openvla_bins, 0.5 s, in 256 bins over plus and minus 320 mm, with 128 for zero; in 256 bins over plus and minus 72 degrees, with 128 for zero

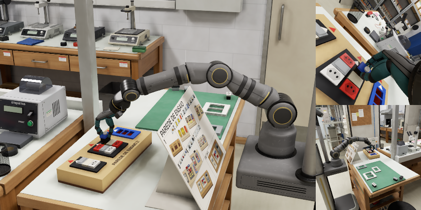R -197 110 1574, 2 92 40, -92 -14 36, 19, tips 14 24 104, 17 56 105, 4 55 105. Base. Camera 793, 0 -93 -38

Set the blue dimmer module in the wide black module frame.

128 131 129 128 126 128 12 128 128 128 128 128 128 128 128 128 128 128 128
